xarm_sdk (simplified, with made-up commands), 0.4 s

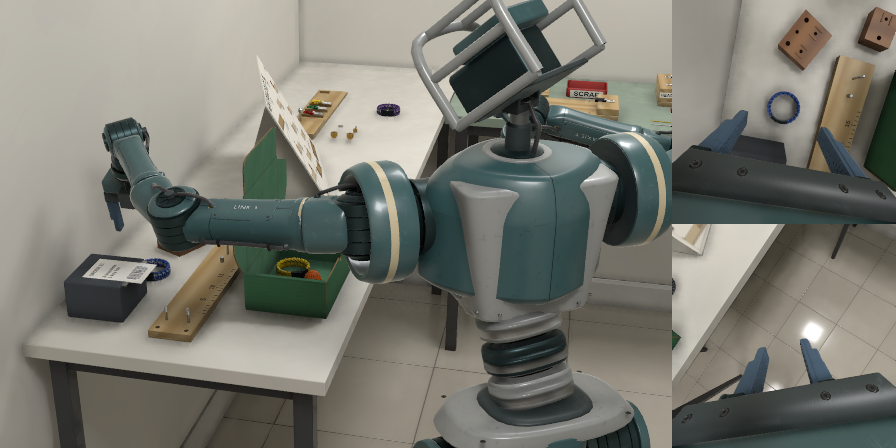R 501 -199 938, 44 12 -89, 26 -97 0, 43. L 574 498 914, 23 -14 -96, -50 -87 0, 94. Base. Camera -1262 682 1739, 87 -27 -41, -30 -95 0
right.set_servo_cartesian([500.6, -199.3, 937.8, 180.0, -27.4, 15.2])
right.set_gripper_position(336)
left.set_servo_cartesian([574.0, 498.2, 913.7, 179.7, -15.6, -29.9])
left.set_gripper_position(728)
base.move(0.0, 0.0, 0.0)

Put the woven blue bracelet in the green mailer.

right.set_servo_cartesian([500.8, -199.1, 938.0, 180.0, -27.3, 15.2])
left.set_servo_cartesian([583.8, 491.0, 853.2, 179.8, -15.6, -30.3])
base.move(0.0, -0.2, 0.0)
